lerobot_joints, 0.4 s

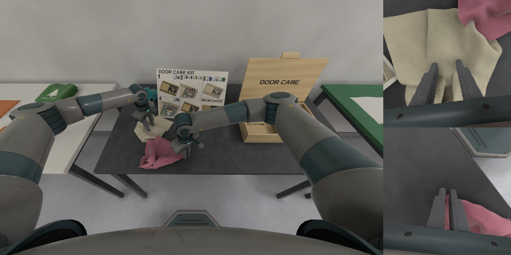R joints 73 13 -101 109 -111 82 -120, 454 30 28, 0 0 -100, -64 77 0, 8. L joints 70 38 -89 83 -105 77 -68, 655 257 14, 0 0 -100, -91 42 0, 36. Torso joints 764. Base. Head 0 52. Camera 129 0 682, 62 0 -79, 0 -100 0
{"right_j1.pos": 72.7, "right_j2.pos": 12.8, "right_j3.pos": -101.0, "right_j4.pos": 109.0, "right_j5.pos": -111.4, "right_j6.pos": 82.0, "right_j7.pos": -120.5, "right_grip.pos": 6, "left_j1.pos": 70.1, "left_j2.pos": 37.6, "left_j3.pos": -89.2, "left_j4.pos": 83.4, "left_j5.pos": -104.8, "left_j6.pos": 77.1, "left_j7.pos": -67.7, "left_grip.pos": 28, "t1.pos": 763.9, "forward.pos": 0.0, "left.pos": 0.0, "turn_left.pos": 0.0, "pan.pos": 0.0, "tilt.pos": 51.9}

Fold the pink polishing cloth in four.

{"right_j1.pos": 74.1, "right_j2.pos": 11.8, "right_j3.pos": -100.0, "right_j4.pos": 108.2, "right_j5.pos": -109.4, "right_j6.pos": 83.0, "right_j7.pos": -120.8, "right_grip.pos": 46, "left_j1.pos": 69.6, "left_j2.pos": 37.5, "left_j3.pos": -89.3, "left_j4.pos": 82.7, "left_j5.pos": -105.1, "left_j6.pos": 76.3, "left_j7.pos": -68.2, "left_grip.pos": 28, "t1.pos": 763.3, "forward.pos": 0.1, "left.pos": 0.0, "turn_left.pos": 0.0, "pan.pos": 0.0, "tilt.pos": 51.9}
